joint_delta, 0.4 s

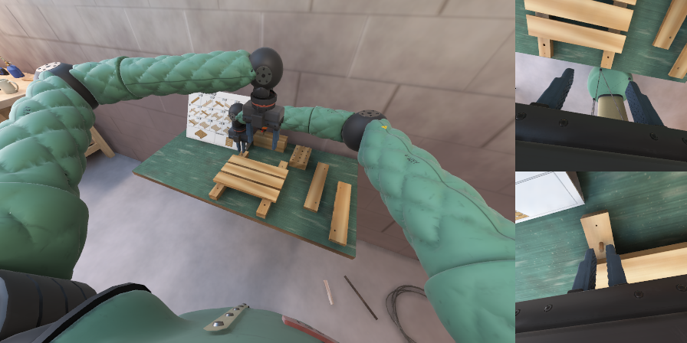R joints 84 0 -99 68 -92 79 -100, 839 235 70, 0 0 -100, -21 -98 0, 15. L joints 96 42 -85 125 98 -95 70, 597 87 315, 0 0 -100, -25 -97 0, 73. Torso joints 688. Base. Head 11 45. Camera 146 19 648, 68 13 -72, 18 -98 0

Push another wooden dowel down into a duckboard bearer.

R500500500500500500500485 B500500500 E500500
